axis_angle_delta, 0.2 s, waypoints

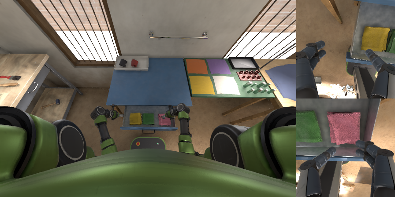R 351 -183 794, 1 2 -100, 9 -100 -2, 45, tips 0 -31 146, 12 31 146, -12 31 146. L 354 280 843, 21 6 -98, 3 -100 -6, 93, tips 0 56 146, 12 -54 146, -12 -54 147. Base. Head 0 63. Camera 95 0 1705, 45 0 -89, 0 -100 0

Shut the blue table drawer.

right position: -1.4 1.1 0.8; rotation: -0.52 -0.12 0.84 7.7; gripper: 4.2; thumb: 0.0 0.0 0.0; index: 0.0 0.0 0.1; middle: 0.0 0.0 0.0
left position: 0.0 0.0 0.1; gripper: 9.4; thumb: 0.0 0.1 0.0; index: 0.0 0.0 0.0; middle: 0.0 0.0 0.0
base: -0.1 0.1 0.0
head: 0.1 0.0
